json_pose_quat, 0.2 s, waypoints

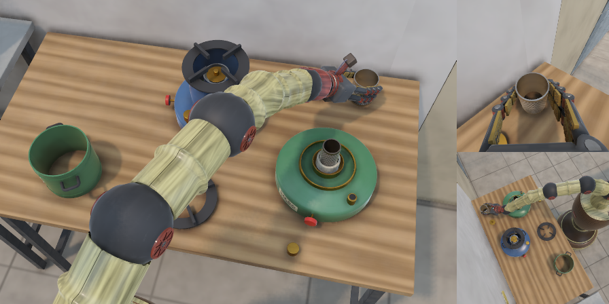R 958 -275 64, 67 -46 -59, -57 -82 -1, 66. Camera 54 -287 1151, 45 22 -86, 37 -93 -5
{"arm": {"position": [0.958, -0.275, 0.064], "rotation": [0.134, 0.849, -0.269, 0.434], "gripper": 0.066}}

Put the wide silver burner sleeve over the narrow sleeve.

{"arm": {"position": [0.956, -0.275, 0.069], "rotation": [0.133, 0.849, -0.269, 0.434], "gripper": 0.057}}
